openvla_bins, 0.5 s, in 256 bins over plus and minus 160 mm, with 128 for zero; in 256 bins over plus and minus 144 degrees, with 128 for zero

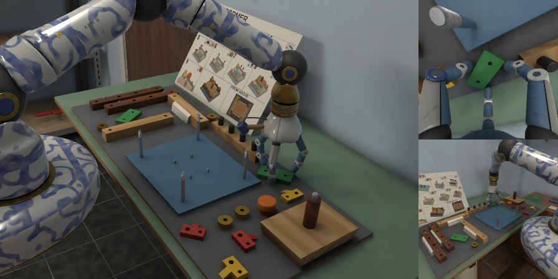R 159 69 1033, -3 87 50, 37 -45 81, 65, tips 0 -41 147, 35 20 146, -35 20 146. Base. Camera 609, 3 -86 -51

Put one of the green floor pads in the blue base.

128 129 129 128 128 128 91 128 136 128 124 125 128 132 125 128 128 128 128
